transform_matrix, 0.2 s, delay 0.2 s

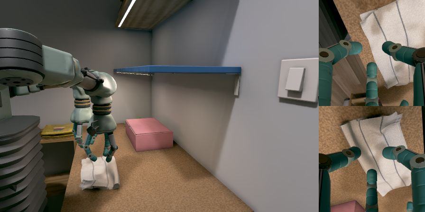R 491 -163 98, -3 0 -100, -68 73 2, 38, tips 0 -27 147, 23 13 147, -24 14 147. L 412 -3 95, -1 0 -100, 95 31 -1, 35, tips 0 26 146, 21 -13 146, -22 -12 146. Base. Camera 529 -835 385, 23 96 -17, 97 -23 1
right matrix: -0.734 -0.678 -0.025 0.491 -0.679 0.735 0.005 -0.163 0.015 0.021 -1.000 0.098; gripper: 0.038; thumb: 0.000 -0.027 0.147; index: 0.023 0.013 0.147; middle: -0.024 0.014 0.147
left matrix: -0.313 0.950 -0.005 0.412 0.950 0.313 -0.002 -0.003 0.000 -0.006 -1.000 0.095; gripper: 0.035; thumb: 0.000 0.026 0.146; index: 0.021 -0.013 0.146; middle: -0.022 -0.012 0.146
base: 0.000 0.000 0.000

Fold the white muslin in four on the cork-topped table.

right matrix: -0.504 -0.862 -0.054 0.511 -0.863 0.505 0.001 -0.145 0.027 0.047 -0.999 0.087; gripper: 0.037; thumb: 0.000 -0.026 0.147; index: 0.024 0.013 0.147; middle: -0.023 0.013 0.147
left matrix: -0.277 0.961 0.001 0.410 0.961 0.277 -0.003 -0.021 -0.003 0.000 -1.000 0.086; gripper: 0.036; thumb: 0.000 0.026 0.147; index: 0.022 -0.013 0.146; middle: -0.022 -0.013 0.147
